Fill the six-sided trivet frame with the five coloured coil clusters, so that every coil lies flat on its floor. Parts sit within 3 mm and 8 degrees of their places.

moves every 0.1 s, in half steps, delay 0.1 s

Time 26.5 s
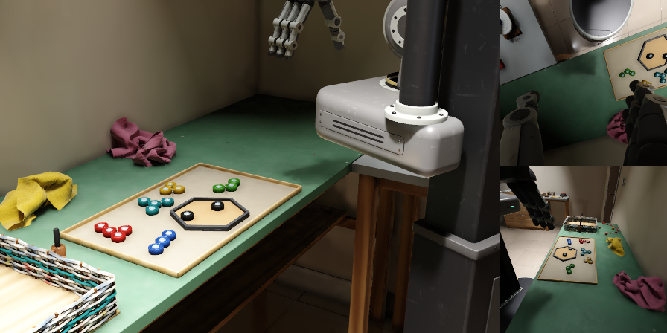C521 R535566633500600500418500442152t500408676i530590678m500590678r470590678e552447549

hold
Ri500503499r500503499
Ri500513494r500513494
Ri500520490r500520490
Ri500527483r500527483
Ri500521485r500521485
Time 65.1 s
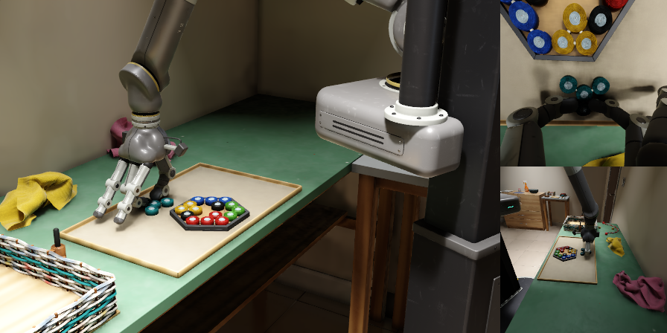C521 R443643576498600498446497416016t500479658i530625657m500518661r470621660e493492551

Ri500493506m500496497r500499501
R500498500t500502499i500493506m500496498r500497502
R500494500i500493505r500497502
R500486500i500494505r500497502
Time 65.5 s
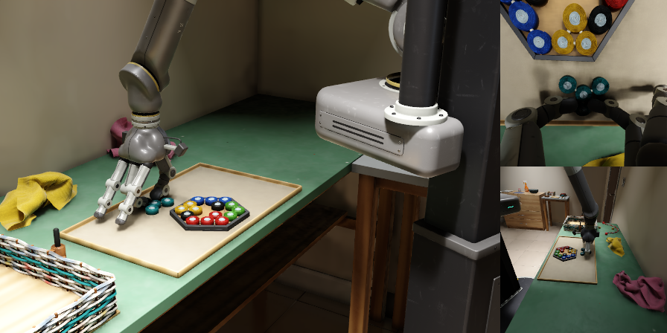C521 R443643576498600498446497416016t500478658i530619662m500517660r470619662e493492551

R500478500i500493505r500494504
R500472500r500493505
R500472500i500499500r500494504
R500482500i500499501r500496503
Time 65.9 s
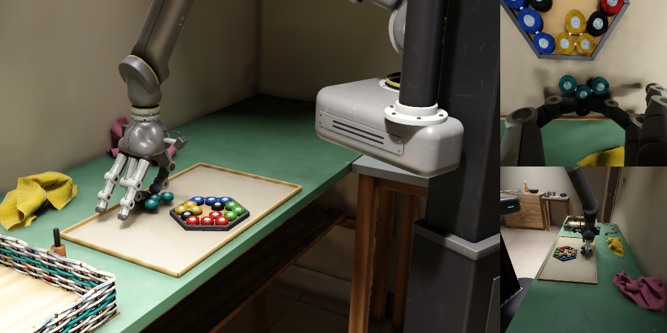C521 R443638576498600498446497416016t500478658i530611668m500517660r470612666e494488550

Ri500497501
hold
hold
R518488496500508500500
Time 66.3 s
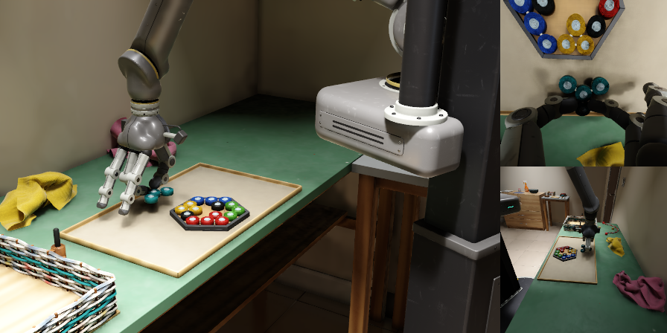C521 R443636576498600498446497416016t500478658i530608669m500517660r470609669e495487549

R538478490500516500500
R556482484500524500500
R572494478500532498500
R578500476500534498500
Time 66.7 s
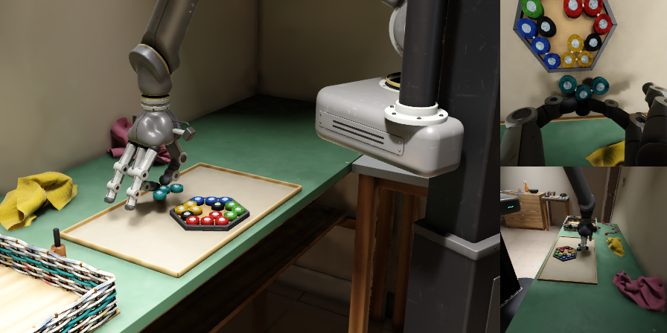C521 R451633574498600498437497423016t500478658i530608669m500517660r470609669e498481548

R578500476500534500500
R572500480500532500500
R562500482500530498500
R546504486500522498500
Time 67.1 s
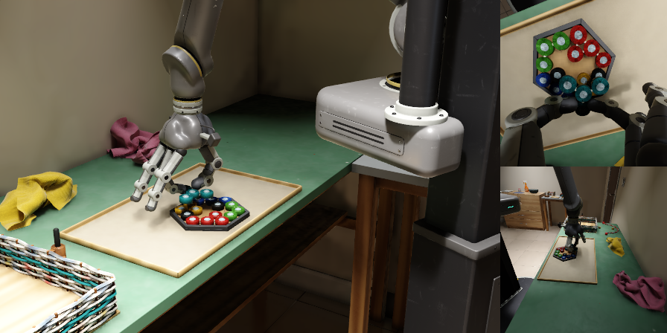C521 R467633569497600499419497442016t500478658i530608669m500517660r470609669e503474546

R532508490500514498500
R520512496
R508512498500502500500
R502510498
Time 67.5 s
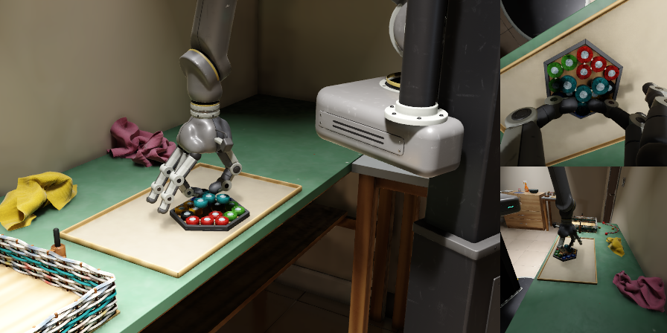C521 R475634567498600499412498452016t500478658i530608669m500517660r470609669e505473546

R500508500
hold
R500502500
hold
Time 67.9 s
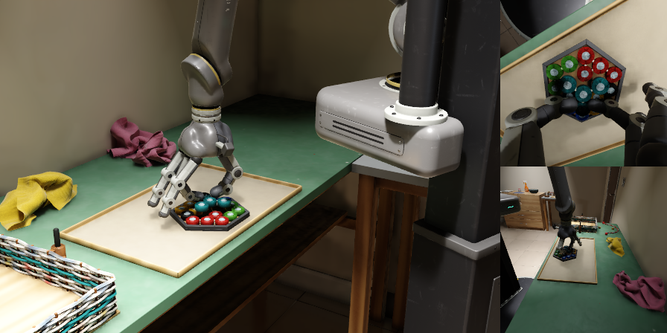C521 R475636567498600499412498453016t500478658i530608669m500517660r470609669e504474547

hold
hold
R500506500
R500512498
R500514498
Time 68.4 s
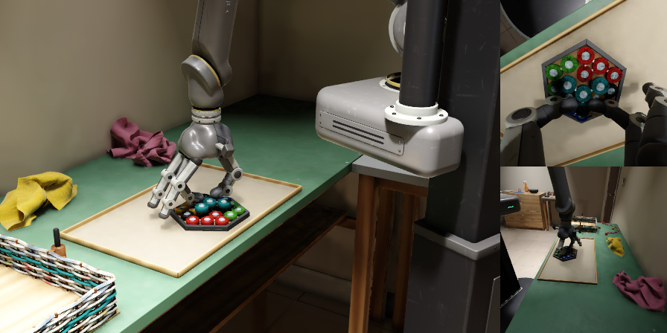C521 R475637567498600499412498453016t500478658i530608669m500517660r470609669e504475547

R500512500
R500510502
R502508502
hold
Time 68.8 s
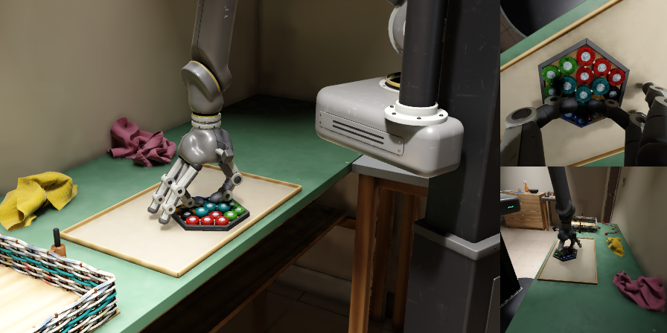C521 R475640567498600499412498453016t500478658i530608669m500517660r470609669e502477549

hold
Rm500497499
Rt500501500m500499500
Rt500499500m500501500
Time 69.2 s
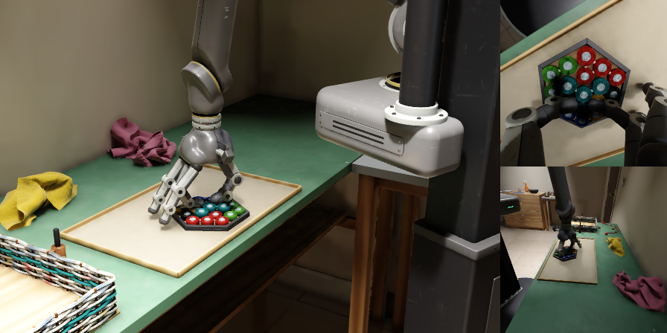C521 R476640567498600499412498453016t500478658i530608669m500517660r470609669e502477549

Rt500497500m500502500
hold
Rm500502500
R500500500m500502500
R500492500
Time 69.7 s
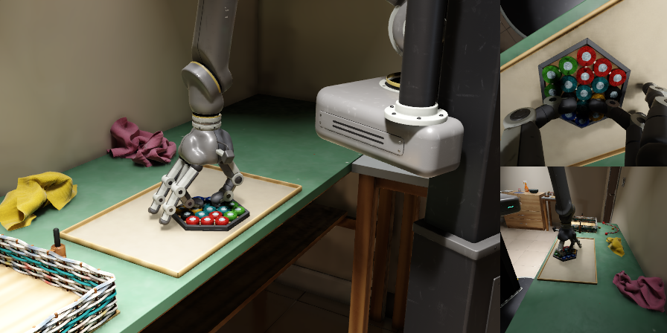C521 R476640567498600499412498453019t500476657i530608669m500519660r470609669e502477549

R500482500t500498501e506486488
R500472500t500500501i500507496m500501500r500507495e510478482
R500462500t500501500i500510493r500511492e518472480
R500446498i500511492r500512491e528462472
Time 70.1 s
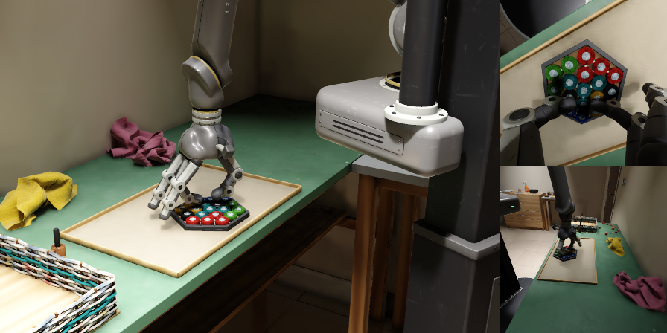C521 R476637567498600499412498453022t500475658i530609668m500520660r470610669e503474547

R500430500i500509493r500509493e536452464
R500424500r500506495e542450462
R500426502i500505497e542456464
R500432502
